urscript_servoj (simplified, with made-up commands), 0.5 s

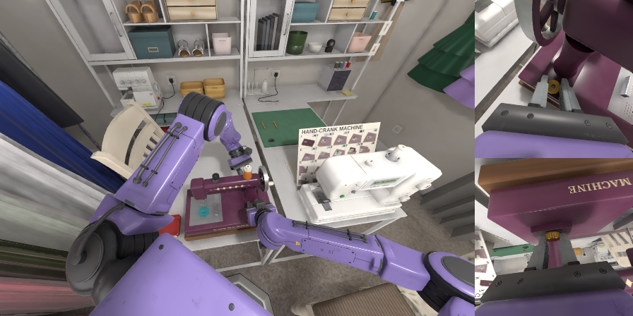R joints 76 14 74 114 4 70 -123, 402 138 122, 51 51 -69, -70 71 0, 25. L joints 115 4 -12 79 72 -90 51, 492 214 123, -31 -63 -71, -89 45 -1, 25. Torso joints 765. Base. Camera 117 40 720, 58 35 -74, 52 -85 0
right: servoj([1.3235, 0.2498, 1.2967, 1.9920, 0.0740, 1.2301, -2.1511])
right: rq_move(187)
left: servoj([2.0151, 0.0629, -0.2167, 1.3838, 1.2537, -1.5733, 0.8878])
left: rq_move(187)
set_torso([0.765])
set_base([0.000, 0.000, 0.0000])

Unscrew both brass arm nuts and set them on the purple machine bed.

right: servoj([1.4874, 0.3626, 1.1969, 1.9329, 0.6704, 0.5766, -2.5800])
right: rq_move(255)
left: servoj([2.1634, 0.1127, -0.2302, 1.7133, 1.4601, -1.2288, 0.8243])
left: rq_move(254)
set_torso([0.763])
set_base([0.000, 0.000, 0.0005])
